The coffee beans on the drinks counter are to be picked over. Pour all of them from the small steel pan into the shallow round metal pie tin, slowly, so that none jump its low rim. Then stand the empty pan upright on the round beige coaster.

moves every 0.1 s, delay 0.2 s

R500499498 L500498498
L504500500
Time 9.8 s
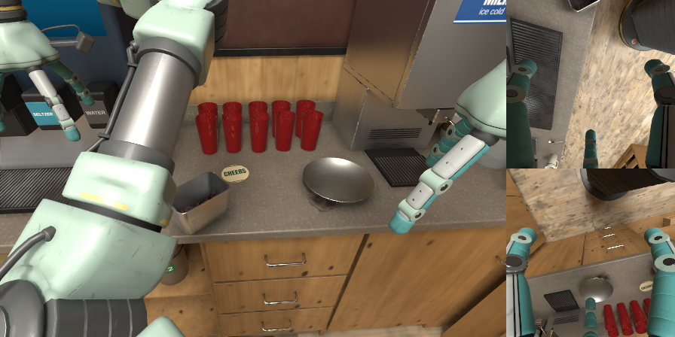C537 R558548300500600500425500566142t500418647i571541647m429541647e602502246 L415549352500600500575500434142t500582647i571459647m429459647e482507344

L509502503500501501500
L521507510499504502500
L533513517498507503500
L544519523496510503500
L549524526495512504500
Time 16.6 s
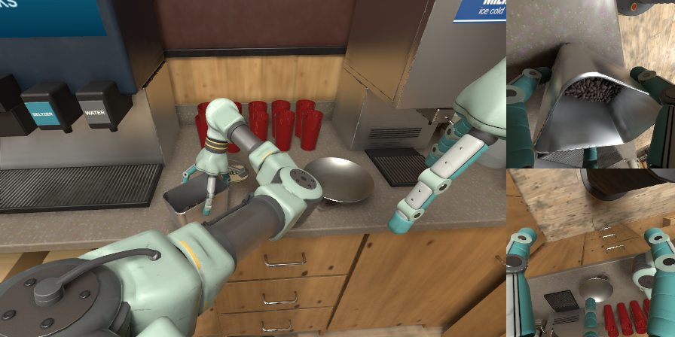C537 R558548300500600500425500566142t500418647i571541647m429541647e602502246 L467625381474594477523483404107t500562647i552471648m447466647e519581336

Lm536528494
Lm534528494
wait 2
L502494499i466517494m534529494
L504489500
L509480501500500500500
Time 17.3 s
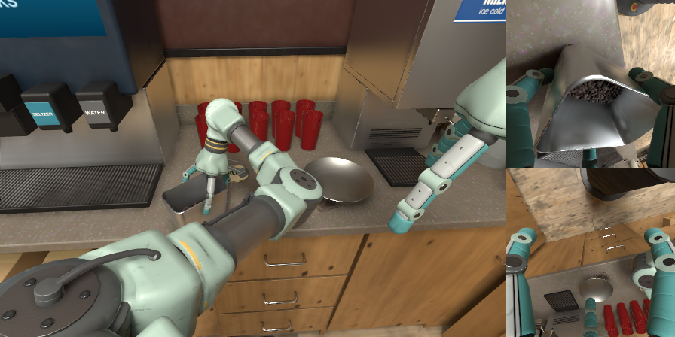C537 R558548300500600500425500566142t500418647i571541647m429541647e602502246 L467625381475594477523483404107t500562647i551471648m447466647e519581336

L515471503501501499500
L527463506503502496500m533530494
L537460508506504493500
L547461511509506490500
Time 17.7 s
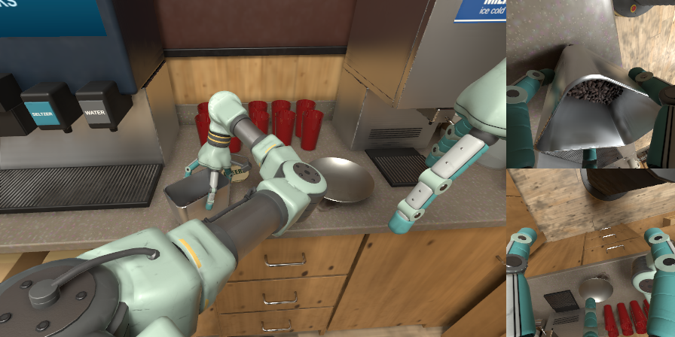C537 R558548299500600499425500566142t500418647i571541647m429541647e602502246 L471618383476595479522484404106t500562647i550471648m447467647e522575336

L552465511512508487500i467516494m534530494
L554470512513509485500
L554475512513509483500
L553478512513509482500e514485487
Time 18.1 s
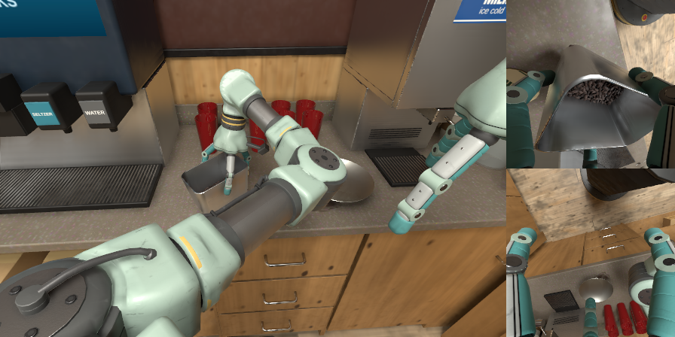C537 R558548299500600500425500566142t500418647i571541647m429541647e602502246 L487608387487599491513493401106t500562647i549470648m446467647e528566332

L552481512513509482500i469516495m534531494e513488487
L552484512513509481500e510492490
L552486511512509481500e508498491
L552488512511509481500e506500493
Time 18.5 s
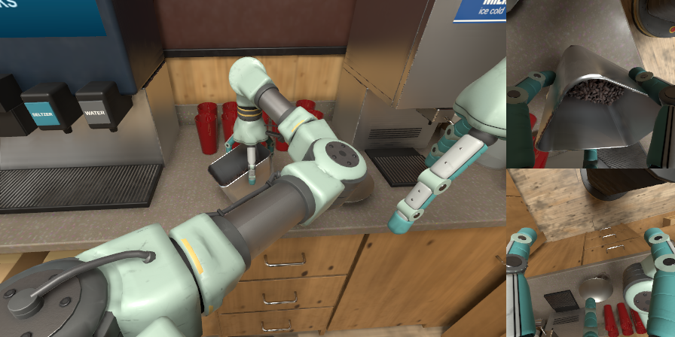C537 R558548300500600500425500566142t500418647i571541647m429541647e602502246 L504603392506600506503506400106t500563647i547470648m445468647e532561328

L553489512511510481500t499473499i472515495
L554491513511510480500
L555492514511510480500
L556494515510509480500
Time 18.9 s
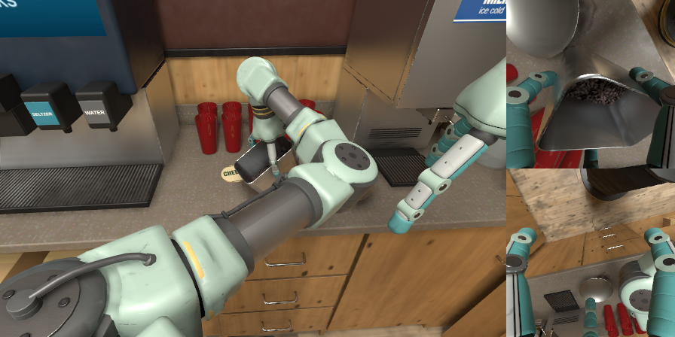C537 R558548300500600500425500566142t500418647i571541647m429541647e601502246 L522600397528595516495518402106t500563647i547471648m444469647e534561326

L558495515509509480500t499473499i474514496m536529494
L559497516508509480500
L560498516507509480500
L561500517507508481500
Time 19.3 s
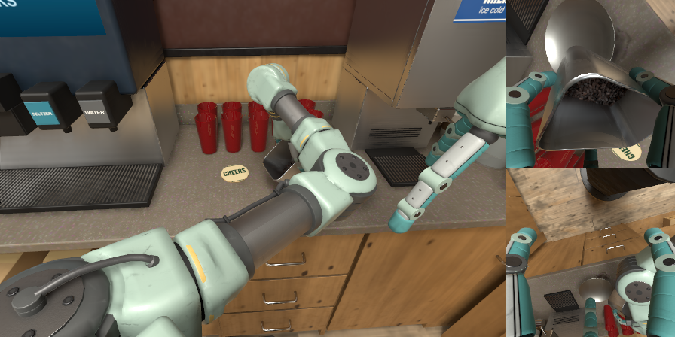C537 R558547300500600500425500566142t500418647i571541647m429541647e601501246 L541598403549584521490530405105t500563647i547471648m444469647e534566326

L561500518506507483500
L562501518505506485500t499473499i476514496
L561501518504505487500
L557501517503503490500t499473499
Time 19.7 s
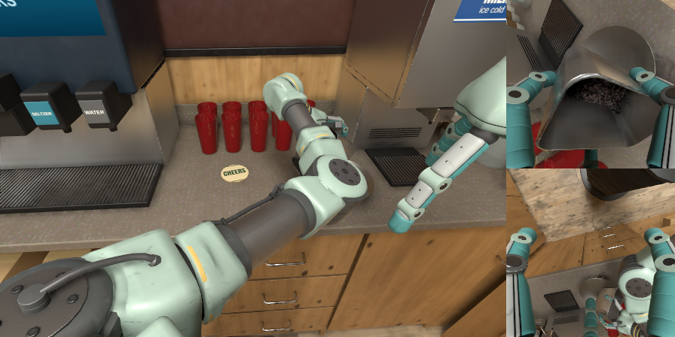C537 R558547299500600500425500566142t500418647i571541647m429541647e601501246 L561599409566572521488538408105t500563647i547471648m444469647e531569328

L551501515502502493500t499473499i477513496
L540499511502501495500t499473499i477513497
L527498506t499473499
L515497503t499473499i478513497
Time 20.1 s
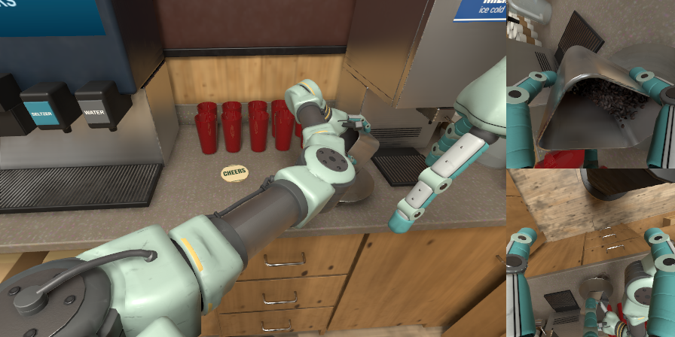C537 R558547299500600500425500566142t500418647i571541647m429541647e601501246 L578601415573566520488541409105t500563647i547471648m444469647e527566333

Lt498473499
Lt498473499
Lt498473499i479512497
Lt498473499
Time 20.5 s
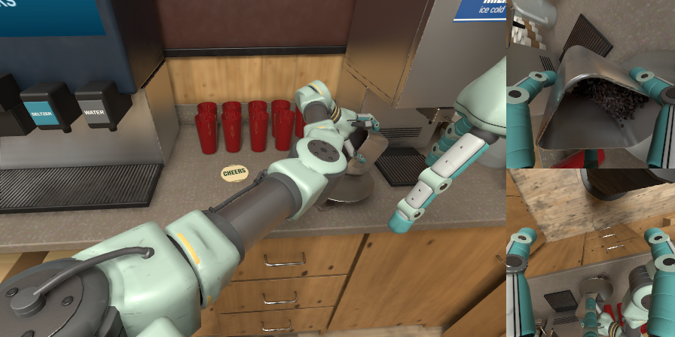C537 R558547299500600500425500566142t500418647i571541647m429541647e601501246 L582600416574565520489542410105t500563647i547471648m444469647e526564334

Lt498473499i480512497
Lt498473499m536530494
Lt498472499
L498497496t498472499i481511497
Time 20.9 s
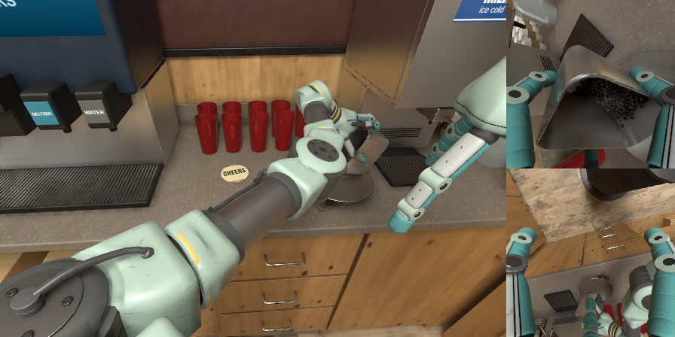C537 R558547299500600500425500566142t500418647i571541647m429541647e601501246 L582601417574565521489542410105t500563647i547471648m444469647e526564334

L497497496t498472499
Lt498472499i481511498
Lt498472499
Lt498472499
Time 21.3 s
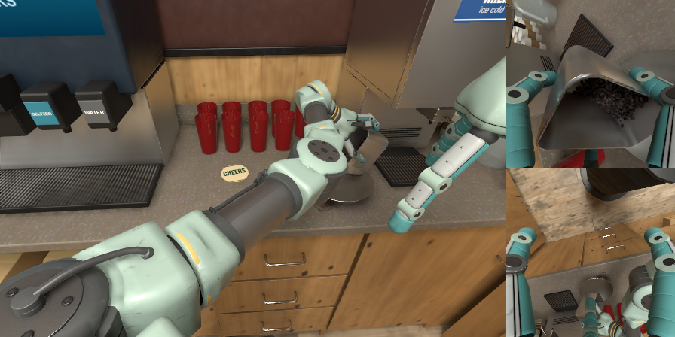C537 R558547299500600500425500566142t500418647i571541647m429541647e601501246 L582601416574565521489542410105t500563647i547471648m444469647e526565334

Lt498472499
Lt498472499
Lt498472499
L498497496501500499500t498472499m535531494
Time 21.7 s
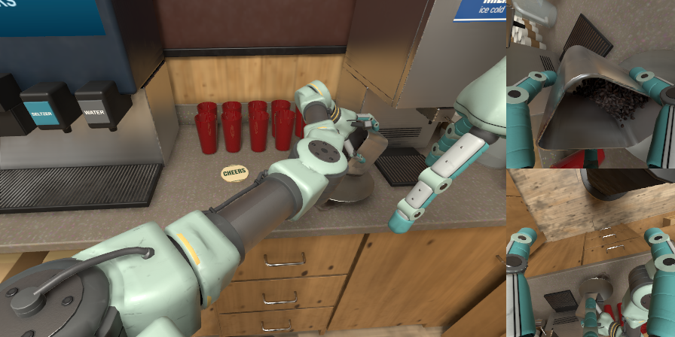C537 R558547299500600500425500566142t500418647i571541647m429541647e601501246 L582601416574565521489542410105t500563647i547471648m444469647e526565334

L497497496501500497500t498472499
L495499495502500495500t498472499i482511498
L493501494502501491500t498472499
L492503493503501488500t498472499
L490504492503502486500t498472499
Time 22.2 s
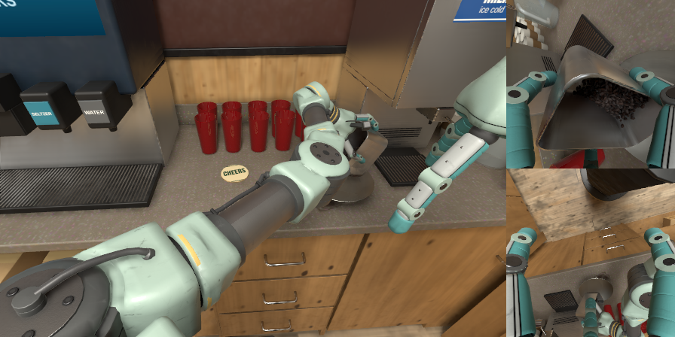C537 R558547299500600500425500566142t500418647i571541647m429541647e601501246 L581601416576562521490543410106t500563647i547471648m444469647e527566332

L490504491503502485500t498472499
L489504491503502485500t498472499
L489504492503501485500t498472499m535532494
L488503494503501486500t498472499
